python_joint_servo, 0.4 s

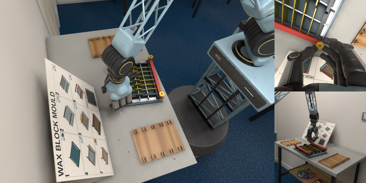R joints 29 40 23 112 -27 34 -82, 664 -106 866, 1 0 -100, -8 100 0, 11, tips 0 -19 176, 30 14 177, 0 15 178, -30 11 176. Torso joints 505. Camera 836 243 1610, -32 -40 -86, -88 46 11
arm.servo_j([0.498, 0.693, 0.409, 1.948, -0.471, 0.588, -1.427])
arm.gripper.move(0.011)
arm.move_thumb(0.000, -0.019, 0.176)
arm.move_index(0.030, 0.014, 0.177)
arm.move_middle(0.000, 0.015, 0.178)
arm.move_ring(-0.030, 0.011, 0.176)
torso.move(0.505)

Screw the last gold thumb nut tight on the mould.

arm.servo_j([0.524, 0.697, 0.445, 1.955, -0.517, 0.603, -1.542])
arm.gripper.move(0.025)
arm.move_thumb(0.000, -0.027, 0.176)
arm.move_index(0.030, 0.023, 0.178)
arm.move_middle(0.000, 0.024, 0.178)
arm.move_ring(-0.030, 0.021, 0.177)
